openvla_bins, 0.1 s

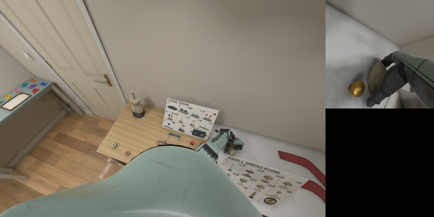R 582 338 937, 12 86 49, 96 -23 17, 111, tips 19 -9 149, 31 121 150, 8 121 150, -13 49 80. Base. Head 12 54. Camera 983, 0 -58 -81

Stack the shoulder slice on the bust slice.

128 128 128 128 128 128 246 128 129 128 128 128 128 128 127 128 128 128 128 128 128 128 128 128
